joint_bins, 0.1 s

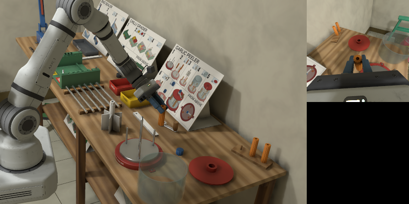R joints -28 30 113 -75 55 -47, 605 93 197, 54 -62 -58, -75 -66 2, 22. Torso joints 498. Camera 57 -1136 933, 34 82 -47, 94 -33 9

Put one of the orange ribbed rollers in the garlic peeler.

126 126 132 129 129 131 1 128
